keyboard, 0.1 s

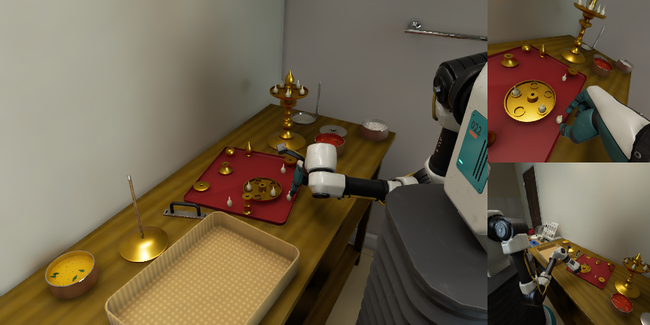R 141 674 903, -30 95 7, 24 0 97, 12, tips 15 27 124, 15 66 126, 7 43 74, -9 40 66, -21 39 60. Base. Camera 728, -1 54 84, 100 2 0

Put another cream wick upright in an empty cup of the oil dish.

> a1 f4 w2 x1
